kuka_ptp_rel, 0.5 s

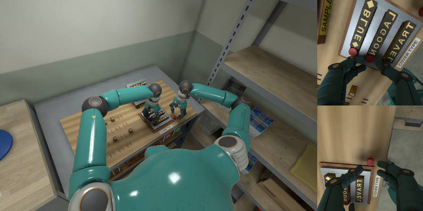R joints 67 72 -50 115 -95 93 33, 424 -267 916, 0 0 -100, -92 -40 0, 31, tips 0 -25 145, 12 24 146, -12 23 146. L joints 106 18 -83 77 -85 81 -63, 447 -100 910, 0 -1 -100, -80 -60 1, 22, tips 0 21 145, 12 -21 147, -12 -16 145. Torso joints 465. Base. Camera -44 157 1657, 57 -34 -75, -38 -92 14

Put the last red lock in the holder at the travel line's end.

L: PTP_REL {A1 -0.45, A2 12.02, A3 1.43, A4 10.81, A5 1.13, A6 1.62, A7 -1.03}
L: GRIP(31.6)
L: SET_thumb({thumb_x 0.0, thumb_y 1.3, thumb_z -0.3})
L: SET_middle({middle_x 0.0, middle_y -3.0, middle_z 0.6})
